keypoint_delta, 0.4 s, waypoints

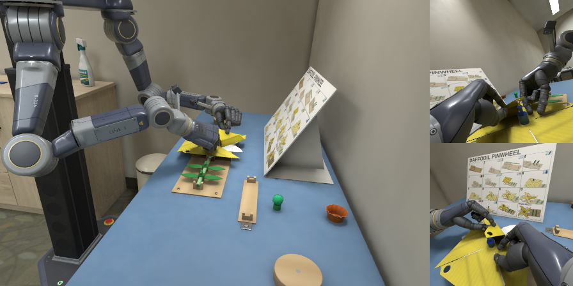R -13 354 827, 7 74 67, 100 -1 -9, 2, tips 15 34 125, 16 58 126, 7 43 74, -9 40 66, -22 39 59. L 48 332 868, 5 58 -82, -44 75 50, 0, tips 16 -41 123, 17 -54 124, 7 -45 63, -10 -43 56, -22 -42 51. Base. Camera 1182, 1 39 92, 100 -3 0

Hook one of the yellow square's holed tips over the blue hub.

R500504502502501499493501500t496504499i500498500m500500500r500500500l500500500 L501509502498500500498500500t500499499i500501500m500500502r500501502l501501502 B500500500
